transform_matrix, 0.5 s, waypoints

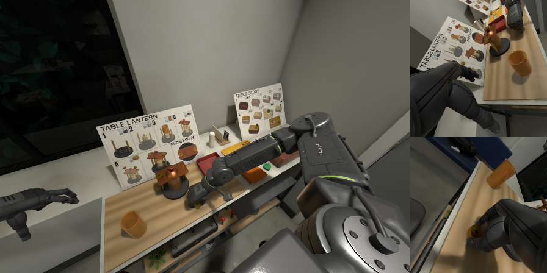R 357 -135 25, 0 0 -100, 20 98 0, 13, tips 13 22 105, 12 57 106, 5 38 52, -9 36 47, -18 35 43. L 439 235 207, 0 0 -100, -53 85 0, 81, tips 13 11 103, 20 -89 104, 5 -90 105, -9 -34 55, -18 -33 50. Base. Camera 127 -41 590, 67 -37 -64, -49 -87 0
right matrix: -0.980 0.200 -0.001 0.357 0.200 0.980 0.002 -0.135 0.001 0.002 -1.000 0.025; gripper: 0.013; thumb: 0.013 0.022 0.105; index: 0.012 0.057 0.106; middle: 0.005 0.038 0.052; ring: -0.009 0.036 0.047; little: -0.018 0.035 0.043
left matrix: -0.850 -0.527 -0.002 0.439 -0.527 0.850 0.000 0.235 0.002 0.001 -1.000 0.207; gripper: 0.081; thumb: 0.013 0.011 0.103; index: 0.020 -0.089 0.104; middle: 0.005 -0.090 0.105; ring: -0.009 -0.034 0.055; little: -0.018 -0.033 0.050
base: 0.000 0.000 0.000

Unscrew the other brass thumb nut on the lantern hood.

right matrix: -0.979 0.202 -0.001 0.358 0.202 0.979 0.002 -0.134 0.001 0.001 -1.000 0.105; gripper: 0.022; thumb: 0.012 0.016 0.105; index: 0.013 0.063 0.106; middle: 0.005 0.038 0.057; ring: -0.009 0.035 0.050; little: -0.018 0.034 0.046
left matrix: -0.850 -0.526 -0.002 0.439 -0.526 0.850 -0.001 0.235 0.002 0.000 -1.000 0.207; thumb: 0.013 0.010 0.103
